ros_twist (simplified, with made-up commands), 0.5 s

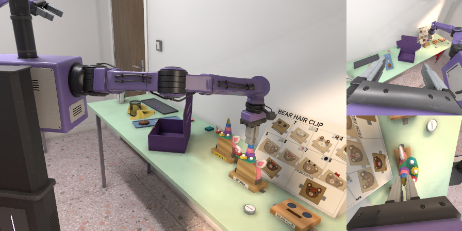R 183 -806 185, 1 0 -100, -70 71 0, 14. L 438 112 637, 17 -87 -47, -98 -12 -15, 94. Base. Camera -854 -679 647, 93 16 -34, 17 -98 0

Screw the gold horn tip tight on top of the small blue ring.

right_twist: {linear: {x: 0.000, y: -0.001, z: 0.002}, angular: {x: 0.00, y: 0.00, z: -2.05}}
right_gripper: {position: 0.009}
left_twist: {linear: {x: 0.000, y: 0.000, z: 0.000}, angular: {x: 0.00, y: 0.00, z: 0.00}}
left_gripper: {position: 0.094}
cmd_vel: {linear: {x: 0.001, y: 0.000}, angular: {z: 0.000}}
